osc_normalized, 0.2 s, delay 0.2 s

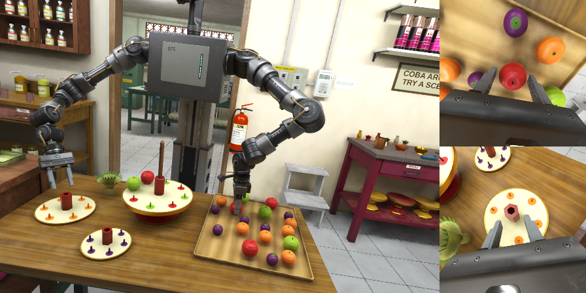R 501 -297 90, 32 56 -77, 86 -50 0, 46. L 258 340 39, 0 0 -100, -97 -23 0, 67. Base. Camera 1208 440 578, -94 -20 -29, -25 96 13

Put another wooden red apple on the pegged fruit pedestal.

[0.000, 0.000, 0.000, 0.000, 0.000, 0.000, 0.16, 0.000, 0.000, 0.000, 0.000, 0.000, 0.000, -0.21, 0.000, 0.000, 0.000]
